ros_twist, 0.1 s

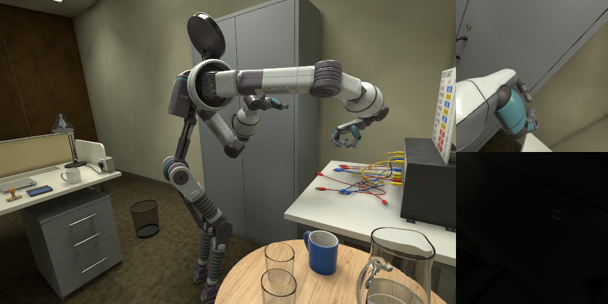R 601 -480 964, -53 -33 -78, -52 86 -1, 7, tips 24 39 133, 26 78 136, 9 55 93. L 533 -140 1159, 85 -40 -34, -42 -91 0, 7, tips 24 -39 133, 27 -78 135, 9 -54 93. Base. Camera -336 -1244 1251, 38 89 -24, 91 -40 -7

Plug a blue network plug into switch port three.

right_twist: {linear: {x: 0.018, y: 0.084, z: -0.028}, angular: {x: 0.07, y: 0.04, z: -1.12}}
right_gripper: {position: 0.007}
right_thumb: {thumb_x: 0.000, thumb_y: 0.000, thumb_z: 0.000}
right_index: {index_x: 0.000, index_y: 0.000, index_z: 0.000}
right_middle: {middle_x: 0.000, middle_y: 0.000, middle_z: 0.000}
left_twist: {linear: {x: 0.000, y: 0.000, z: 0.000}, angular: {x: 0.00, y: 0.00, z: 0.00}}
left_gripper: {position: 0.007}
left_thumb: {thumb_x: 0.000, thumb_y: 0.000, thumb_z: 0.000}
left_index: {index_x: 0.000, index_y: 0.000, index_z: 0.000}
left_middle: {middle_x: 0.000, middle_y: 0.000, middle_z: 0.000}
cmd_vel: {linear: {x: 0.000, y: 0.000}, angular: {z: 0.00}}
